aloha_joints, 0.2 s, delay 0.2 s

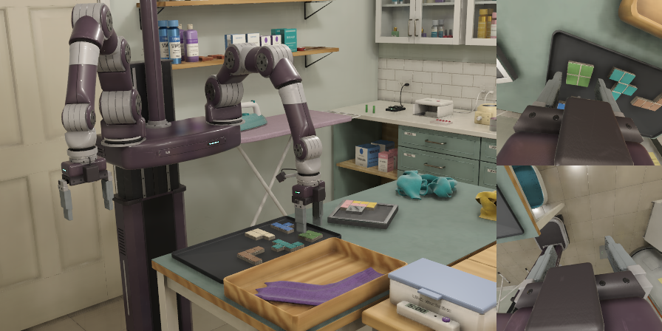R joints 43 19 25 104 0 32 -43, 322 -434 196, 0 0 -100, 0 -100 0, 94. L joints -5 47 30 78 0 24 13, 486 151 45, 1 0 -100, 13 -99 0, 65. Torso joints 829. Base. Camera 1657 -1014 656, -75 61 -25, 64 77 -4
[-0.088, 0.829, 0.518, 1.367, -0.005, 0.416, 0.226, 0.69, 0.752, 0.327, 0.442, 1.822, 0.000, 0.552, -0.753, 1.00, 0.829, 0.000, 0.000, 0.000]

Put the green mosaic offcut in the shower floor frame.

[-0.090, 0.886, 0.522, 1.329, -0.005, 0.393, 0.228, 0.70, 0.753, 0.326, 0.442, 1.822, 0.001, 0.552, -0.753, 1.00, 0.829, 0.000, 0.000, 0.000]
